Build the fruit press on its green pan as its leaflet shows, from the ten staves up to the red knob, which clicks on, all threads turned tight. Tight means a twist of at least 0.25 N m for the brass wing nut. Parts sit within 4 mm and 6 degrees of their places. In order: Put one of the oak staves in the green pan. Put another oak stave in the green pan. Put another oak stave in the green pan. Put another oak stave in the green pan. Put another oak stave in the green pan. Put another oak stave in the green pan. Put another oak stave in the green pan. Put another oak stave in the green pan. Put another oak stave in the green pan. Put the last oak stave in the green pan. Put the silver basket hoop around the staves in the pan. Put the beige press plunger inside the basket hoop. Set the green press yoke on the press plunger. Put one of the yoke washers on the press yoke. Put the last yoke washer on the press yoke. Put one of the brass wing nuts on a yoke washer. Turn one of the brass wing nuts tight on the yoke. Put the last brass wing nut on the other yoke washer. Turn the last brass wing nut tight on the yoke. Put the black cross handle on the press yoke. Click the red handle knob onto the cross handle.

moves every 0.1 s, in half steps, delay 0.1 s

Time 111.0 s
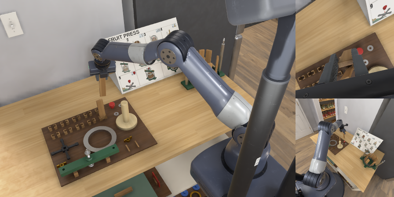C543 R443713513482591538596509525029e519632445

R615474551496530499500
R620478541489528494500
R623480530486528492500
R627480526486530492500
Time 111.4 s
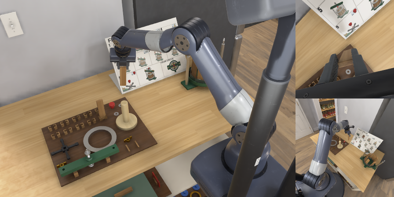C543 R468708524491593537600508503029e531623449

R628480521483528492500
R628480518482528491500
R628480518485530491500
R628480518486530492500
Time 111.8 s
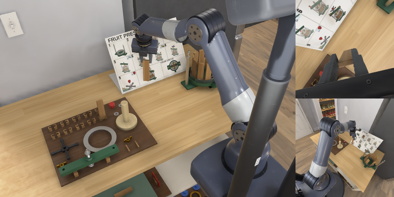C543 R496704529504597526598501481029e542617451

R624480523488528493500
R623478527491530493500
R621476533495530491500
R620476538496530492500
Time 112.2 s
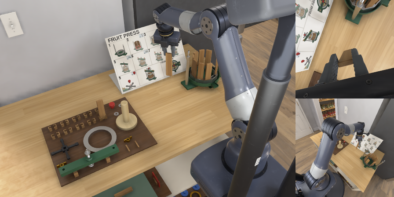C543 R523700535514598515591493459029e553614454

R616480543498532493500
R614482549501532496500
R612482554502532497500
R607486558504532498500
